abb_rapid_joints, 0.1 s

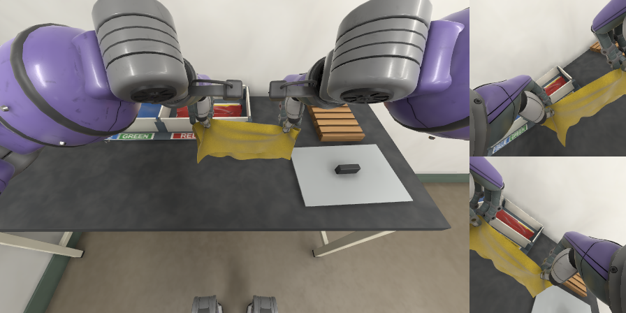R joints 110 49 -75 137 53 -94 80, 454 -108 198, 5 0 -100, 100 4 5, 0, tips 15 33 124, 21 47 124, 4 48 126, -13 47 122. L joints 97 35 -61 133 45 -109 75, 454 64 198, 5 0 -100, -100 4 -5, 0, tips 19 -45 122, 22 -58 124, 6 -50 125, -13 -51 122. Torso joints 400. Base. Head 0 54. Camera 169 0 469, 58 0 -81, 0 -100 0
T_ROB_R: MoveAbsJ [110.5,48.8,-75.1,136.5,52.5,-94.5,80.0], vmax, fine, tool0;
T_ROB_R: g_MoveTo 0.0;
T_ROB_R: Set_thumb [15.0,32.9,124.1];
T_ROB_R: Set_index [20.8,46.7,124.4];
T_ROB_R: Set_middle [3.9,47.6,125.5];
T_ROB_R: Set_ring [-12.6,47.2,122.0];
T_ROB_L: MoveAbsJ [97.0,34.7,-61.4,133.3,45.0,-108.5,75.3], vmax, fine, tool0;
T_ROB_L: g_MoveTo 0.0;
T_ROB_L: Set_thumb [18.8,-44.5,122.1];
T_ROB_L: Set_index [22.3,-58.3,124.0];
T_ROB_L: Set_middle [6.5,-49.6,124.7];
T_ROB_L: Set_ring [-12.8,-50.5,122.0];
Set_torso [399.9];
Set_base [0.0,0.0,0.0];
Set_head [0.1,54.4];

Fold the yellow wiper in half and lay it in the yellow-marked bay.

T_ROB_R: MoveAbsJ [110.9,48.7,-74.7,136.2,53.2,-94.7,79.7], vmax, fine, tool0;
T_ROB_R: Set_thumb [19.9,71.8,105.0];
T_ROB_R: Set_index [18.2,25.7,113.2];
T_ROB_R: Set_middle [5.3,35.3,118.3];
T_ROB_R: Set_ring [-12.6,47.6,122.0];
T_ROB_L: MoveAbsJ [98.7,35.1,-62.3,133.1,46.4,-107.9,76.1], vmax, fine, tool0;
T_ROB_L: Set_thumb [20.1,-73.0,105.7];
T_ROB_L: Set_index [19.9,-42.2,116.9];
T_ROB_L: Set_middle [4.5,-38.7,118.6];
Set_base [-0.1,0.0,0.0];
